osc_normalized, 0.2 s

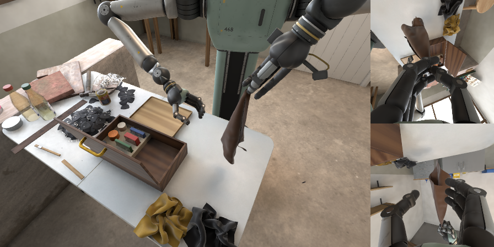R 443 -145 163, 60 73 -33, -77 64 0, 54, tips 0 -37 145, 23 35 147, 0 35 146, -23 34 147. L 545 35 407, 12 -49 -86, 83 -43 36, 0, tips 0 6 144, 23 5 144, 0 -11 149, -23 1 145. Base. Camera 978 -32 729, -65 -18 -74, -22 97 -4

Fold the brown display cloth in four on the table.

[0.024, 0.043, 0.017, 0.011, -0.006, -0.047, 0.15, 0.000, 0.000, 0.000, 0.000, 0.000, 0.000, 0.000, 0.000, 0.000, 0.000, 0.000, 0.000, 0.010, -0.005, 0.000, -0.010, -0.005, 0.146, 1.00, 0.000, 0.000, 0.000, 0.000, 0.000, 0.000, 0.000, 0.000, 0.000, 0.000, 0.000, 0.000, 0.000, 0.000, 0.000]
